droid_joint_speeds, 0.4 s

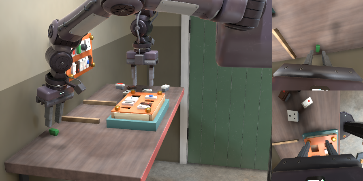R joints 109 30 -114 115 -71 9 86, 409 -99 98, 0 0 -100, -100 6 0, 54. L joints 103 35 -125 79 -52 9 119, 619 223 49, 23 -8 -97, 32 95 0, 29. Torso joints 751. Base. Camera 98 1119 432, 26 -92 -28, -96 -26 -3

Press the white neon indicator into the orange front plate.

[0.11, 0.37, -0.27, -0.42, 0.03, 0.13, -0.64, 0.51, 0.00, 0.00, 0.00, 0.00, 0.00, 0.00, 0.00, 0.73, -0.001, 0.000, 0.000, 0.000]
